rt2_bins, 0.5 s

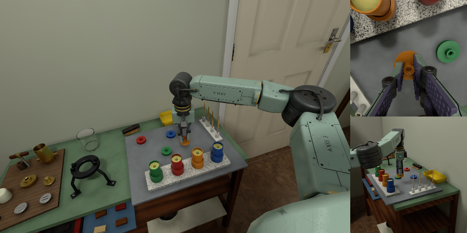R 708 205 95, 1 0 -100, 0 100 0, 14. Base. Camera 184 201 596, 80 6 -60, 1 -100 -8

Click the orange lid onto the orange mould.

0 66 97 168 128 128 128 237 128 128 128
